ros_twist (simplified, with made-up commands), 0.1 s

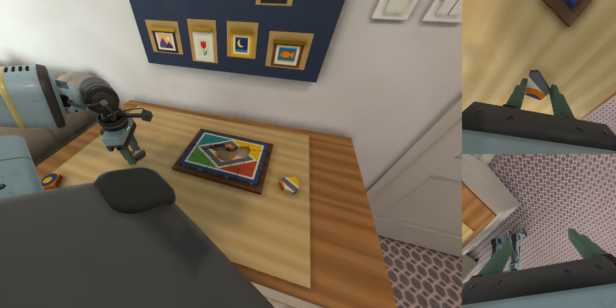R 376 -446 333, 0 0 -100, 0 -100 0, 110. L 274 559 64, 1 0 -100, -64 -77 -1, 44. Base. Head 43 46. Camera 197 55 477, 51 48 -71, 68 -73 0

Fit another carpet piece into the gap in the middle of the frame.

right_twist: {linear: {x: 0.000, y: 0.000, z: 0.000}, angular: {x: 0.00, y: 0.00, z: 0.00}}
right_gripper: {position: 0.110}
left_twist: {linear: {x: 0.164, y: -0.110, z: 0.003}, angular: {x: -0.06, y: -0.07, z: 1.66}}
left_gripper: {position: 0.042}
cmd_vel: {linear: {x: 0.000, y: 0.000}, angular: {z: 0.00}}
head: {pan: 0.00, tilt: 0.00}
